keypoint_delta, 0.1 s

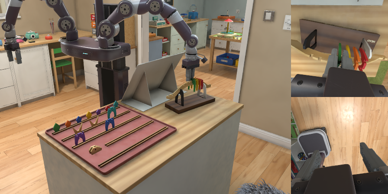R -868 451 1697, 0 100 0, -81 0 59, 94. L 258 498 1448, 0 100 0, 81 0 58, 14. Base. Camera 650, 0 39 92, 100 0 0

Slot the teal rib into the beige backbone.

R500500500500500500500500500 L500494500 B500500500
